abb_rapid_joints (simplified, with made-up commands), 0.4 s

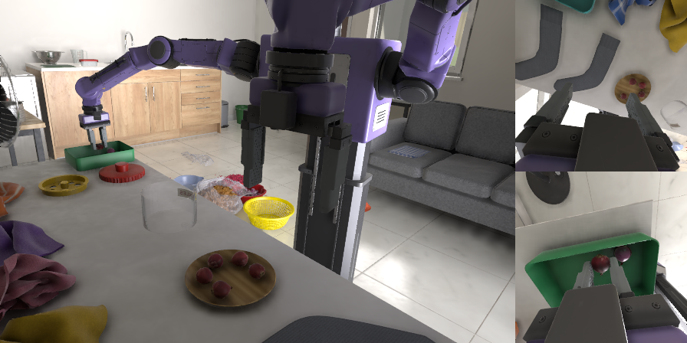R joints 117 73 -14 38 4 -73 56, 255 -804 834, -5 1 -100, -98 19 6, 31. L joints 132 12 21 62 2 -89 38, 625 241 1074, 0 0 -100, 0 -100 0, 94. Torso joints 759. Base. Camera 963 430 1234, -77 -54 -35, -58 81 5
T_ROB_R: MoveAbsJ [117.1,73.3,-14.1,38.4,3.6,-73.0,56.4], v10, fine, tool0;
T_ROB_R: g_MoveTo 30.8;
T_ROB_L: MoveAbsJ [132.1,12.5,20.8,62.3,1.7,-88.9,38.5], v10, fine, tool0;
T_ROB_L: g_MoveTo 94.0;
Set_torso [759.1];
Set_base [0.0,0.0,0.0];

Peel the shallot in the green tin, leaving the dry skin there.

T_ROB_R: MoveAbsJ [86.2,71.9,7.6,27.6,15.7,-72.1,51.2], v400, fine, tool0;
T_ROB_R: g_MoveTo 29.6;
T_ROB_L: MoveAbsJ [132.0,12.5,20.8,62.2,1.7,-88.9,38.5], v10, fine, tool0;
